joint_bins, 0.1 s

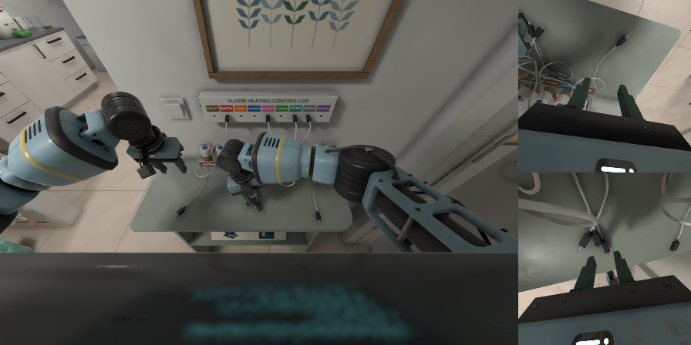R joints 84 -2 -95 70 75 -96 -115, 427 16 68, -7 -27 -96, 17 -95 25, 33. L joints 74 52 -59 116 69 -99 57, 446 259 208, 19 0 -98, -1 100 0, 50. Torso joints 505. Base. Head 0 51. Camera 107 0 604, 63 0 -77, 0 -100 0

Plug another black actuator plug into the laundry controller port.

124 127 126 125 124 132 129 50 128 128 128 128 128 128 128 115 128 128 128 128 128 128
